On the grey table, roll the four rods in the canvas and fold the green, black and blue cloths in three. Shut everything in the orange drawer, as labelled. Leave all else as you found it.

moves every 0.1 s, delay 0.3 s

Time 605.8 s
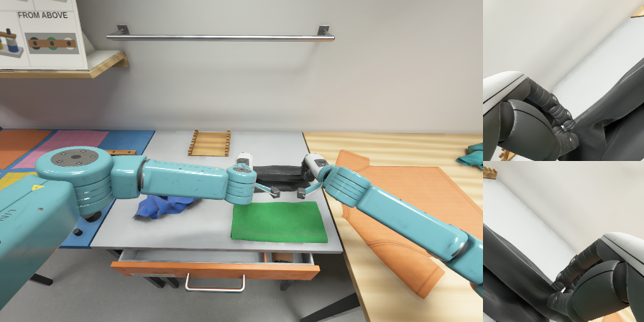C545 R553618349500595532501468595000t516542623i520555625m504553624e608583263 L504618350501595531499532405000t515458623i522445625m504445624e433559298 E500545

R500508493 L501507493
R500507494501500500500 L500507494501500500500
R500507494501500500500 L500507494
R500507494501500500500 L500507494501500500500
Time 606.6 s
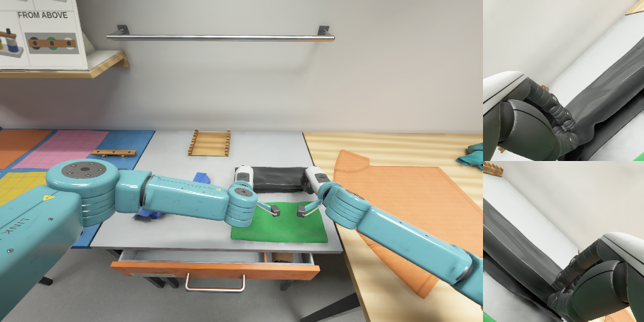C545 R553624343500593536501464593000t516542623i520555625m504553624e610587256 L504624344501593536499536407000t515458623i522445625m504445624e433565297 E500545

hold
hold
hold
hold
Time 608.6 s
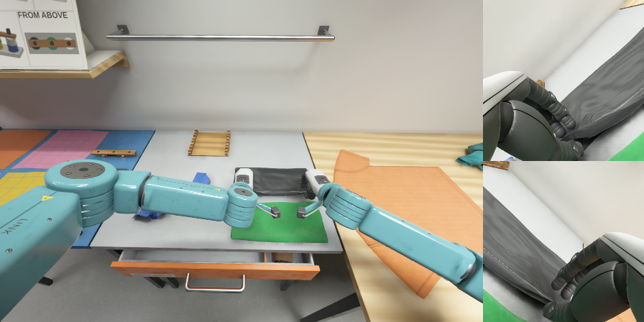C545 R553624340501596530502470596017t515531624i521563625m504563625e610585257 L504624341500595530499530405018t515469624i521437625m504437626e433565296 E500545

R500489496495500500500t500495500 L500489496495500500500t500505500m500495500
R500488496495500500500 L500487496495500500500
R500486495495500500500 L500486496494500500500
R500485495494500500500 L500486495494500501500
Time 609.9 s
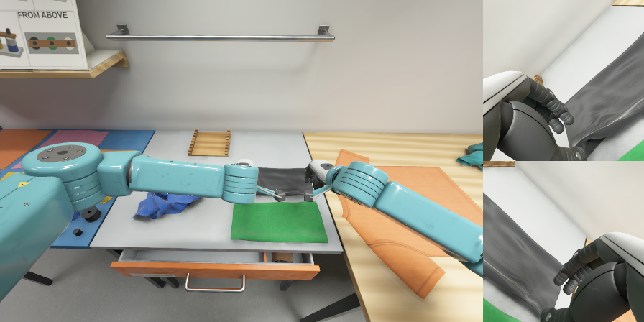C545 R553613336501599514502486599030t515525624i521570625m504569625e612580262 L503613336500599514499514401029t515475624i521431625m504431625e430557299 E500545

B489546500
B487552500
B486554500
B487552500
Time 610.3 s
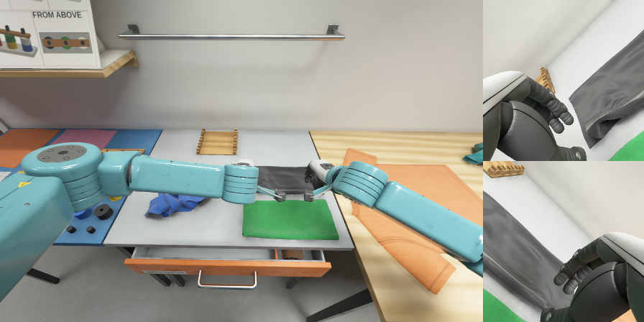C545 R553613336501599514502486599030t515525624i521570625m504569625e614580263 L503613336500599514499514401029t515475624i521431625m504431625e433557299 E500545

B489545500
B492533500
B495520500
hold
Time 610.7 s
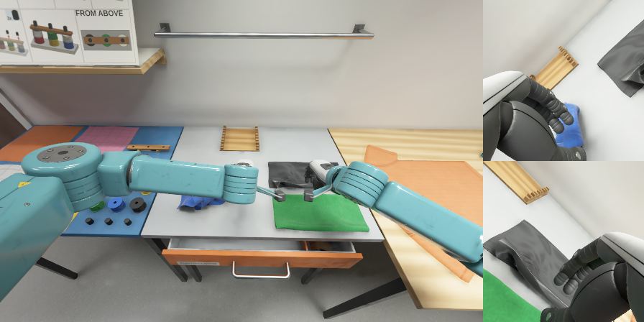C545 R553613336501599514502486599030t515525624i521570625m504569625e615580263 L504613337500599514499514401029t515475624i521431625m504431625e434557299 E500545

hold
hold
hold
hold
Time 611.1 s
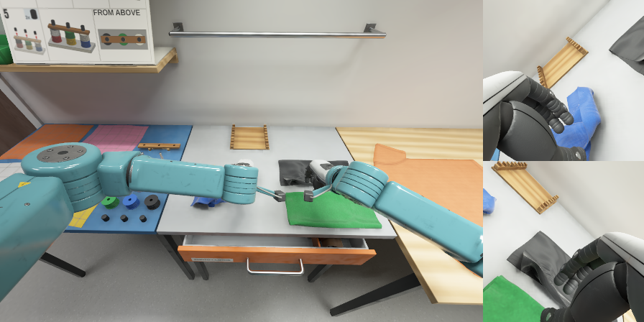C545 R553613336501599514502486599030t515525624i521570625m504569625e612580262 L504613336500599514498514401029t515475624i521431625m504431625e431557299 E500545

hold
hold
R494498505499493500500t500498500i500502500m500502500 L496500497504500500500m500501500
R488497511497486499500 L493500493508500500500t501495499i500503499m500502499
R486496513496483499500 L492500492509500500500t500498500i500502500m500503500
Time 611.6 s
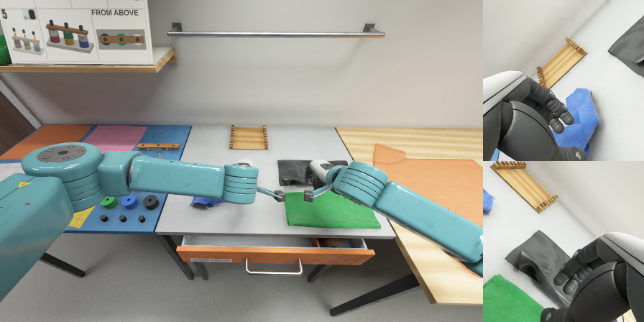C545 R553613336501599514502486599030t515525624i521570625m504569625e612580262 L504613336500599514499514401029t515475624i521431625m504431625e430557299 E500545

R486496513497483499500 L492500492509500500500t501496500i500503500m500501500
R487496513497483499500 L492500492509500500500t501492498i500505499m500503499
R487496513497483499500 L492500492509500500500t500499500i500501500m500501500
R486496513497483500500 L492500493509500500500t500502500i500499500
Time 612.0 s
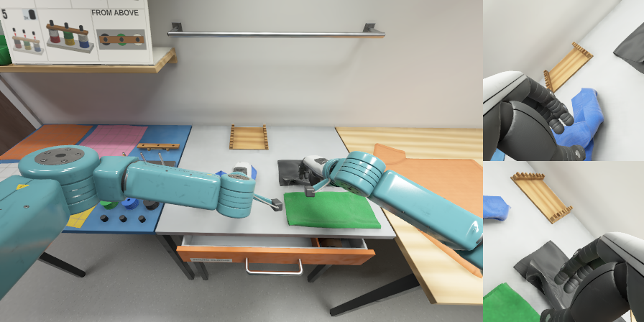C545 R549612339500599510485490598033t515523624i521571625m504571625e611578266 L501613335500597523499523403025t515473624i521433625m504433625e428559298 E500545

R486496513497484499500 L492501493509500500500m500499501
R486497513497484499500 L492501492509500500500t500503501e497502499
R486497513497483499500 L492500492509500500500
R486497513497483499500 L493501493509500500500
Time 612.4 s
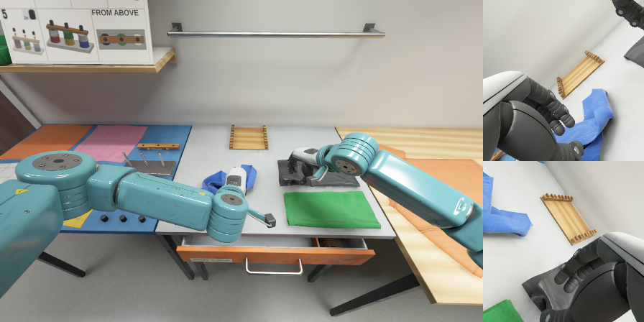C545 R543610345499600506461495592033t515523624i521572625m504571625e608575272 L498612332500593537498537407021t516470623i521435625m504434625e426561297 E500545

R485497512498483499500 L494503493509500500500
R484498512498483499500 L495504493509500499500
R483499512499483498500 L495505493509500500500
R483500512499484498500 L495506493509500500500
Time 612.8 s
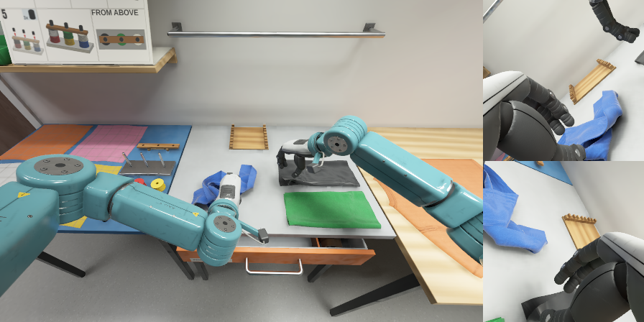C545 R537609350500600501439500579033t515523624i521572625m504571625e601572279 L494612329501587549498549413024t515473624i521434625m504434626e424562296 E500545

R483500512499484498500 L496506494509500500500
R483500512499483498500 L496506494509500500500
R483500512499483498500 L496506494509500500500e499517492
R483500512499483498500 L496506494509500500500e496522488
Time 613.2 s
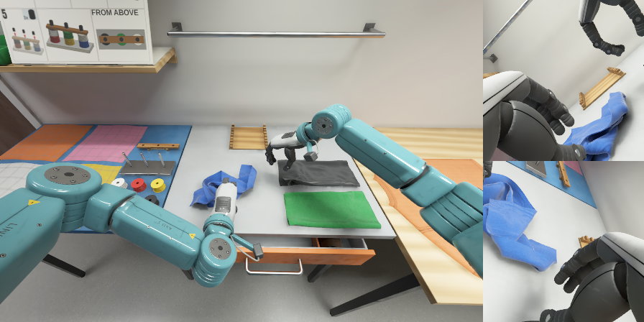C545 R530608355503600499421503561033t515523624i521572625m504571625e592569287 L492614326501580560499560420024t515473624i521434625m504434626e425566295 E500545

R483500512500483498500 L495506494510500500500e496522487
R483500512500483498500 L495506494510500500500e496520487
R485500511499484498500 L496506494509500500500e496518487
R490500507499490499500 L497504496e498511492
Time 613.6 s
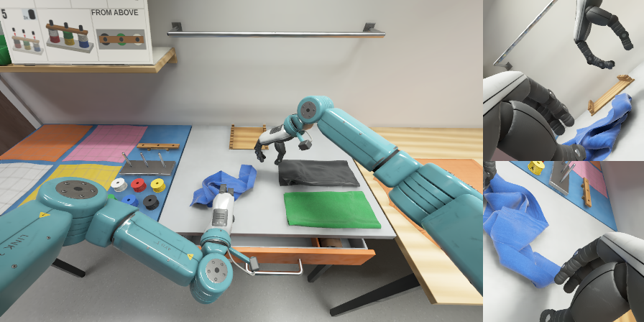C545 R523608360506600497408506539033t515523624i521572625m504571625e579565294 L490616324501571571499571429024t515473624i521434625m504434626e424573291 E500545

Le499504497
L501500500500500500500
hold
L500500500
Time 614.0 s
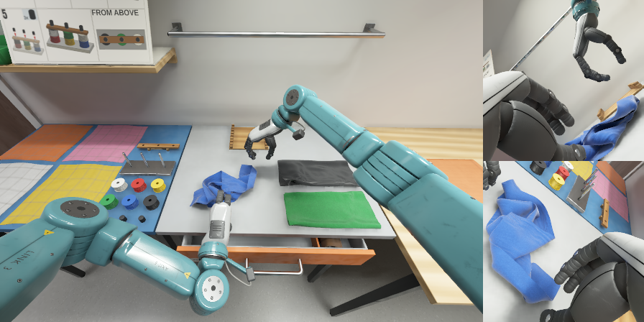C545 R517608365508600498402509519033t515523624i521572625m504571625e563557299 L489618322501562579499579438024t515473624i521434625m504434626e423580287 E500545

hold
hold
R501500500
hold
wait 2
